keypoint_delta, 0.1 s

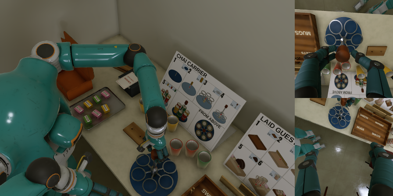R -137 785 317, 36 91 22, 85 -22 -48, 126, tips 0 -75 146, 12 74 147, -12 74 147. L 39 959 532, 0 100 -1, -64 1 77, 36, tips 0 27 146, 12 -26 147, -12 -27 147. Base. Camera 1894, 1 76 65, 100 -1 0

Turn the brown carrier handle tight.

R500500500 L500501499479499481518500519t500501500i500499500m500499500 B500500500
